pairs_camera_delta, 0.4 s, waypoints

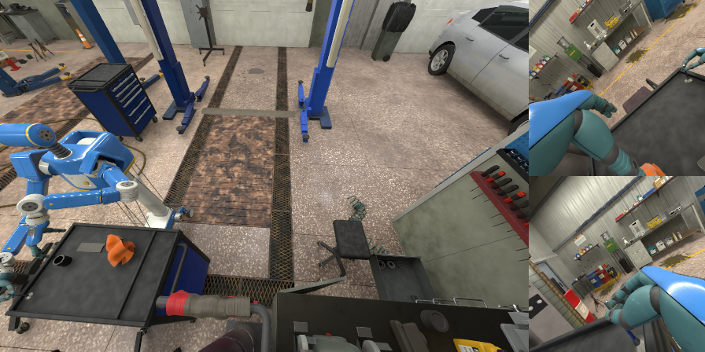R -1334 623 926, 93 38 -2, -31 73 -61, 2, tips 15 38 124, 21 55 126, 4 55 125. L -1004 318 840, -1 60 80, 6 -80 60, 96, tips 15 12 123, 21 -106 124, 4 -106 125. Base. Camera 2273, 1 -61 -80

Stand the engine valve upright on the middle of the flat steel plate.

R: position x=+15 y=-53 z=-36 rotation rx=-0.3 ry=-1.0 rz=-0.8 grip=-2 thumb thumb_x=+1 thumb_y=+10 thumb_z=-3 index index_x=-1 index_y=-6 index_z=-3 middle middle_x=+0 middle_y=-3 middle_z=-1 | L: position x=+0 y=+0 z=+0 rotation rx=-0.1 ry=+0.0 rz=+0.0
